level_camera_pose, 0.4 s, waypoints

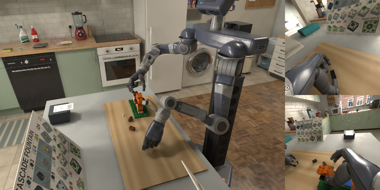R -43 544 1077, 16 71 -68, -97 0 -23, 54, tips 15 12 124, 24 82 126, 7 81 125, -10 41 66, -21 39 59. L -6 676 736, -33 94 11, 30 0 95, 31, tips 16 -15 107, 16 -79 108, 7 -44 74, -10 -40 66, -22 -39 60. Base. Camera 699, -1 47 88, 100 3 0
R489636519516571432403500477054t500500500i500500500m500500500r500500500l500500500 L499669434467594511530500595031t500500500i500500500m500500500r500500500l500500500 B500500500

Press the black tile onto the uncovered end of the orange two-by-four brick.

R489636519516571431403501478054i501500500r500500501 L499669434468594511531499595031l501499499
